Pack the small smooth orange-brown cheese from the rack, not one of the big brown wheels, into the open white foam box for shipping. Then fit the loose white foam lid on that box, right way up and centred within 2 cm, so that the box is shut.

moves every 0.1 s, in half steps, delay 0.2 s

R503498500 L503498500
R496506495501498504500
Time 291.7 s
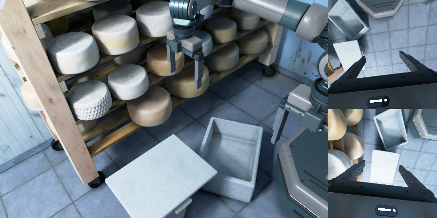C543 R507646445500600500562500422128e553592515 L569633343500600500562500422128e635576290

R484518487505496509500
R469536474508494517500
R452556459512492524500
R438572448513488533500e466502451
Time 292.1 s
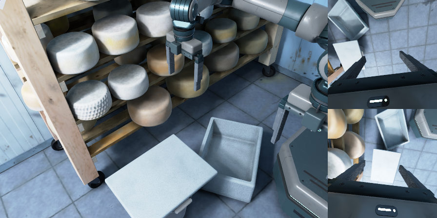C543 R505648444497600502563503423128e552592515 L569633343500600500562500422128e635576290

R428584439516486539500
R423588436517484543500
R421590433517484543500e453522425
R423588433515484544500
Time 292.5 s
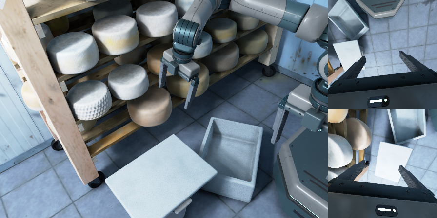C543 R494661435479597509566522428128e547591507 L569633343500600500562500422128e635576290

R429588434515484544500
R440582438515484544500
R451576442513484546500e465550428
R466568448512486547500e470558434
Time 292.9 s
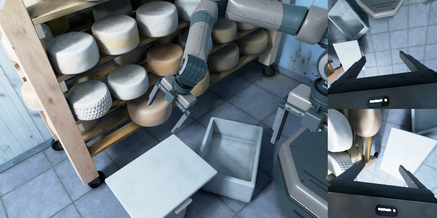C543 R481677424454587516564545437128e539595493 L569633343500600500562500422128e635576290

R481562454509486547500
R496554460507486548500e480566449
R511546466505486547500e486576457 Le497502500
R529540472503486549500
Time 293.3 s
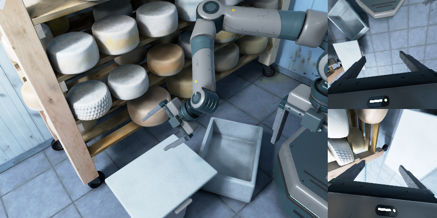C543 R475689416431571517554565447128e534603481 L569633343500600500562500422128e635576290

R544534478500488548500
R555526482500488548500e496578463
R563522486499488547500e502590473
R567520488499488547500e507602474
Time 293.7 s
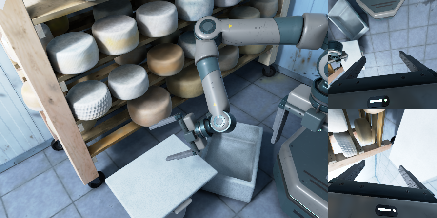C543 R480696411413548512537579451128e531616474 L569633343500600500562500422128e635576290

R569520491499488547500e515612478
R567516490498488545500e519608479
R560514495498490540500e523598487
R553512496499492534500e532600505
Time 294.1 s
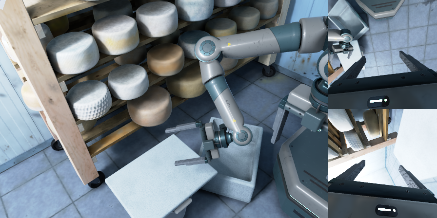C543 R491700409403523505517586453128e532632469 L569633343500600500562500422128e635576290

R549508504501496530500e547612534
R545502518503500526500e562616561
R541498532506502523500e567606572
R538494538506504523500e569592567
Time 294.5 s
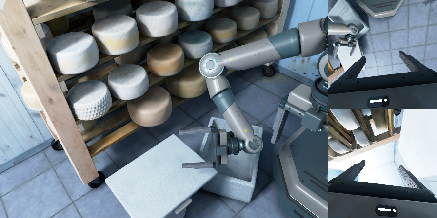C543 R500703408400503501502588453128e538650470 L569633343500600500562500422128e635576290

R537490550508508519500e569580567
R536482577511516514500e578570581
R529470607516526507500e585558596
R518460629517534499500e587540605
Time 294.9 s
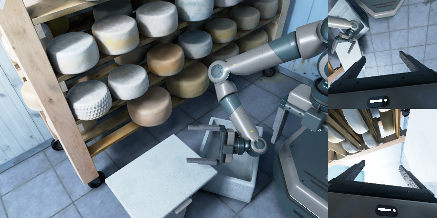C543 R507702416401491505490589456128e549667482 L569633343500600500562500422128e635576290

R510452638518538493500e584528599
R503450641517540489500e581518592
R500450641517542486500e579518580
R500448641516542485500e579516570
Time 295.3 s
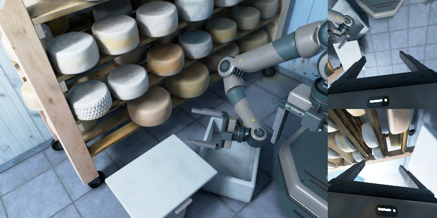C543 R510696437403491523484593468128e563675499 L569633343500600500562500422128e635576290

R502448640516542482500e577518558
R503448638516542482500e576520550
R503450638516544485500e571522538
R503450638516544485500e565522530 L502498499
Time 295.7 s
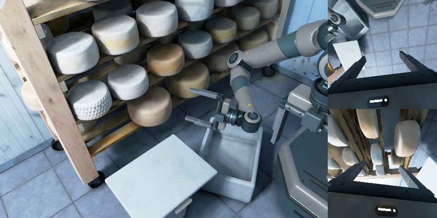C543 R509688461411497546487597481128e577677513 L569633343500600500562500422128e635576290

R503450636516542485500e559520522
R505452624514538486500e551522513
R505458606513534487500e544524503
R505468580510528490500e535528493
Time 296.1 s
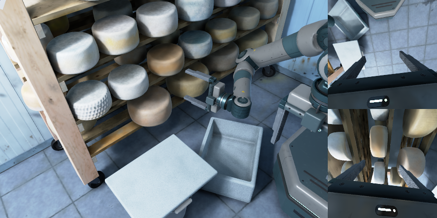C543 R509679485425500566494600493128e588679519 L569633343500600500562500422128e635577290

R504478556507520492500e528528488
R504488530e517522489
hold
R501496502
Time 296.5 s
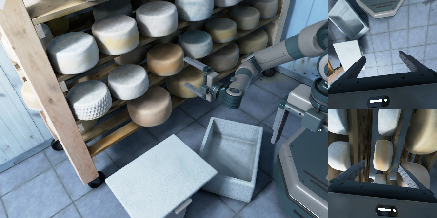C543 R510674499436500577500600499128e595683520 L569633343500600500562500422128e635576290

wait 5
R502496499
hold
hold
hold
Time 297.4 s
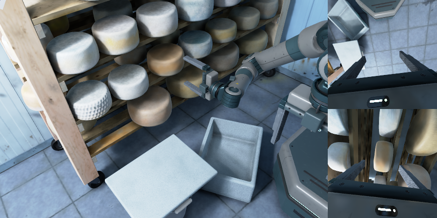C543 R510674500437500577500600500128e596685519 L569633343500600500562500422128e635577290

R495498509e511510494
R485498522e524522488
R471500541e536532484
R460500552e538536477
R457502558e532532479
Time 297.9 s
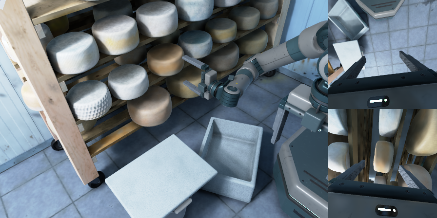C543 R508674502437500577500600500128e598686519 L569633343500600500562500422128e635577290

R457502558e519514492
R463500550e504498505
R467498542e497486512
R475496533
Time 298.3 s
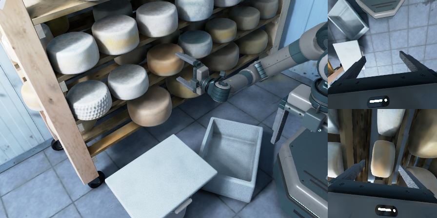C543 R500675511437500578500600499128e603691516 L569633343500600500562500422128e635577290

R480496526
R490496516
hold
hold
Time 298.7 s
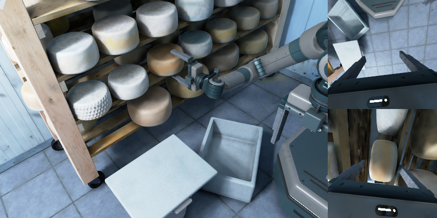C543 R496674517437500577500600500128e603689518 L569633343500600500562500422128e635576290

hold
R502498499500500500460
R502498499500502500460
R502498499500502500460
R501496502500500500460
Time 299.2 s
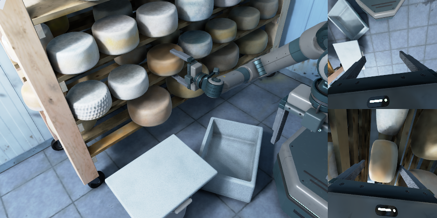C543 R495674518437500577500600500117e603689518 L569633343500600500562500422128e635577290

R501496502500500500490
R501496502500500500490
R502496499500500500490
R507494492
R515494483
R521494475
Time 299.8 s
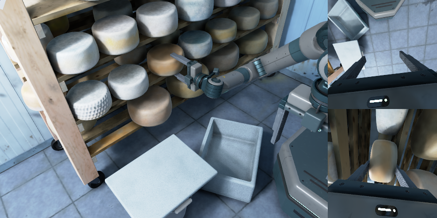C543 R495675518437500578500600500090e603689518 L569633343500600500562500422128e635577290

R526494472
R525494470
R523492471 L503498500
R522492473
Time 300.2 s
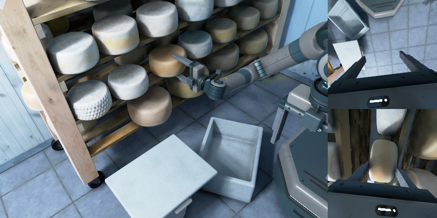C543 R498675514437500578500600500090e603690517 L569633343500600500562500422128e635577290

R521492475e499504496
R515492483
R508492491
hold
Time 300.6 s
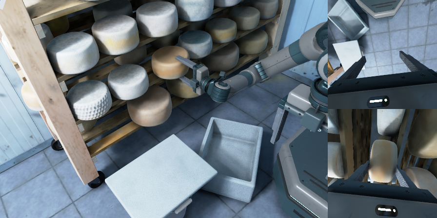C543 R502675510437500578500600500090e604692515 L569633343500600500562500422128e635577290

hold
R503496500
hold
hold
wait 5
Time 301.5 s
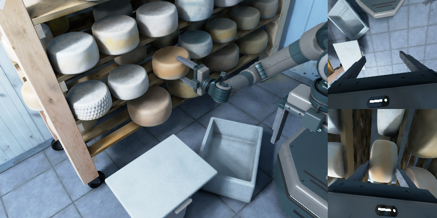C543 R502675510437500578500600500090e604692515 L569633343500600500562500422128e635577290

R503496500500500500520
hold
hold
hold
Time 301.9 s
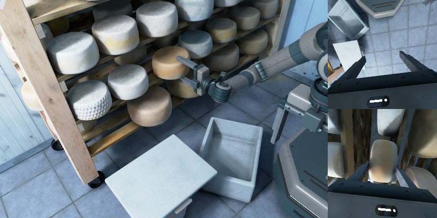C543 R502675510437500578500600500090e604692515 L569633343500600500562500422128e635577290

R498498501
R492496509
R482494519
R477496529
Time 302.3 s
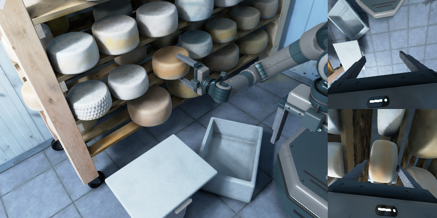C543 R502674510437500578500600500110e604692515 L569633343500600500562500422128e635577290

R473498534
R475498533
R480498529
R488498517
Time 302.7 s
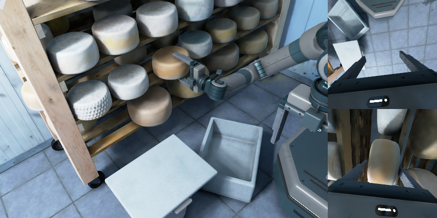C543 R498674515437500578500600500110e603690516 L569633343500600500562500422128e635577290

hold
hold
hold
R503496500500500500460
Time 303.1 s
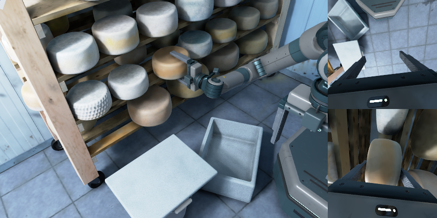C543 R495675518437500578500600500110e603689518 L569633343500600500562500422128e635577290

R503496500500500500460
R503496500500500500460
R502496499498500501490
R500496500498500501490
R500496500498500501490
R502492499
R503480498501500502500
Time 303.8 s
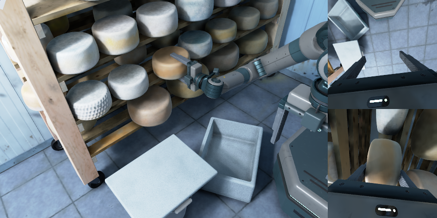C543 R495675518437500578500600500091e603689518 L569633343500600500562500422128e635577290

R505468496502500503500e491490507
R506456495504500505500
R506448495
hold
R502456499
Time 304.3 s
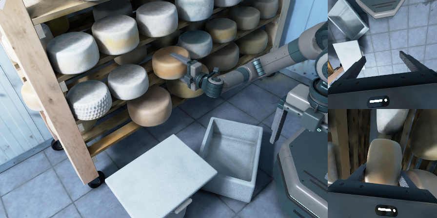C543 R496674517437503578502600498091e602689518 L569633343500600500562500422128e635577290

hold
hold
R503480500509500508500
hold
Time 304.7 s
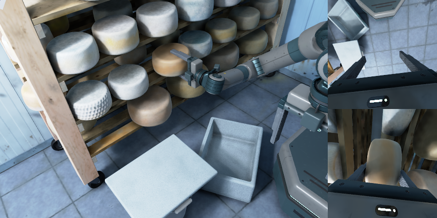C543 R496669517437501578501600499091e601688518 L569633343500600500562500422128e635577290

hold
hold
hold
R504482499508500507500
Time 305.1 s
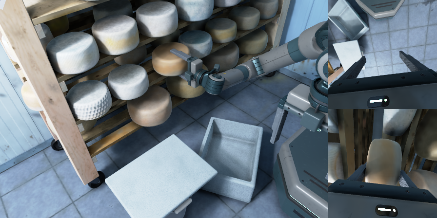C543 R496669517437500578500600500091e601687519 L569633343500600500562500422128e635577290

R504480499509500508500
R504478499
hold
hold
R503480500
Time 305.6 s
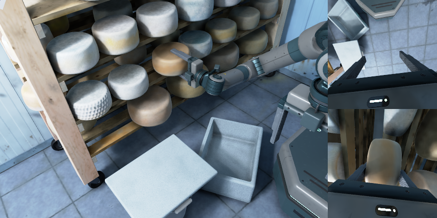C543 R496669517437498578499600501091e601687519 L569633343500600500562500422128e635577290

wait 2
R513482487
R524482476
R537482457
R549482446e517542458
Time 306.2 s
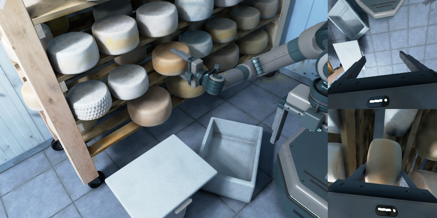C543 R496668517437498578499600501091e601687519 L569633343500600500562500422128e635577290

R559486430507496505500e537564434
R569494419505490503500e555570428
R569506417505480503500e571548461
R566518422502470503500e581522499
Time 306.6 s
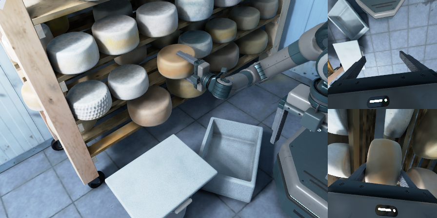C543 R503668508437498577499600502091e604694512 L569633343500600500562500422128e635577290

R559530433501464502500e589498534
R552534443502460499500e591482550
R547536450502460499500e589468560
R545540454502460499500e585460565
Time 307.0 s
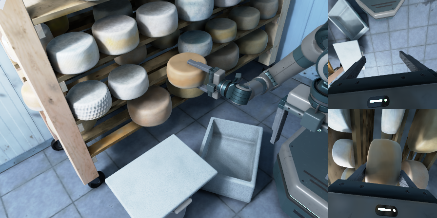C543 R514673494426500567500600500091e618700509 L569633343500600500562500422128e635577290

R543542458502460499500e581450566
R541544462502460499500e574442567
R538544464500460497500
R538546467500462497500
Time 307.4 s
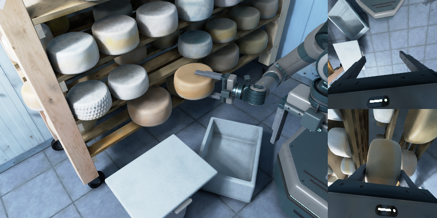C543 R522682486412505546505600499091e633694521 L569633343500600500562500422128e635577290

R537546470502462499500
R537546470502462499500
R537548473503462498500
R537548473502462496500
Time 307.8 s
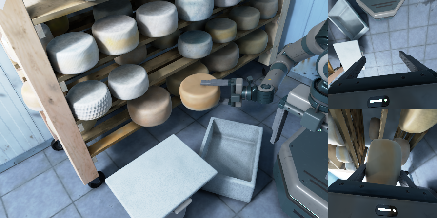C543 R528692480403510523510599499091e643682532 L569633343500600500562500422128e635577290

R537548476503462498500
R537548476502462499500
R537548478502462499500
R537550478503464498500
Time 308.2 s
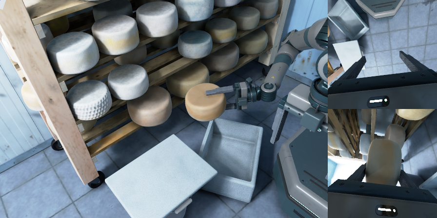C543 R534703475401516499516599502091e649669541 L569633343500600500562500422128e635577290

R538550480503464498500
R537550478503464498500
R538550480503462498500e487474513
R536552481503462498500e468474515
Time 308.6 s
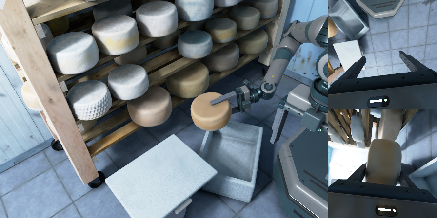C543 R541716470406522473520598509091e650659547 L569633343500600500562500422128e635577290

R537552483503462498500e447472517
R537552483505464496500e426472516
R538552480506462498500e404470515
R538550480504462499500e382468510
